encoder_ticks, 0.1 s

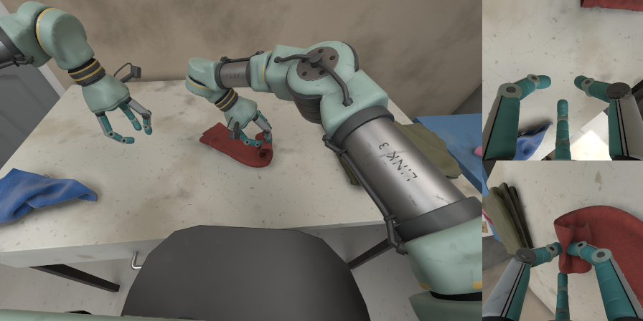R joints 100 -14 -121 53 -133 140 130, 536 -44 845, -6 -67 -74, 55 60 -58, 35, tips 0 -8 146, 9 9 146, -48 28 147. L joints 108 57 -102 98 -99 99 -82, 491 297 898, 0 -26 -97, -1 -97 26, 39, tips 0 28 146, 24 -14 147, -24 -14 146. Torso joints 230. Base. Head 3 50. Camera 103 7 1261, 64 3 -77, 5 -100 0
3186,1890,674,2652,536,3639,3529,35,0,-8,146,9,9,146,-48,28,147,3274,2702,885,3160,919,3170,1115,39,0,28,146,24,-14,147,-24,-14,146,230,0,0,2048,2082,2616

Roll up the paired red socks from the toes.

3192,1924,679,2691,537,3643,3554,20,0,-1,143,1,1,142,-48,27,147,3274,2702,886,3161,919,3170,1115,39,0,28,147,24,-15,147,-24,-14,146,230,0,1,2060,2081,2616
